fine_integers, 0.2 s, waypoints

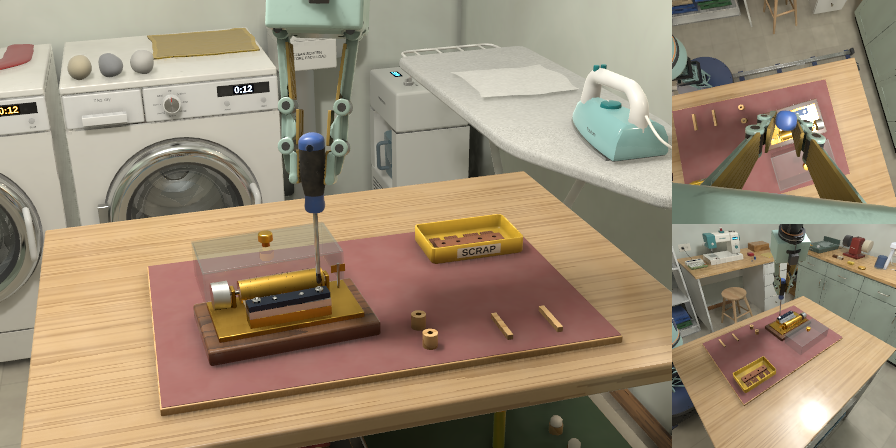R 580 -486 248, 13 29 -95, 94 -33 3, 30. Camera 755 580 652, -17 -90 -41, -98 20 -3
57967,-48609,24763,-24030,-17105,-4093,3038

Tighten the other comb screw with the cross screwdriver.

58026,-48623,24464,-23363,-17899,-4019,3
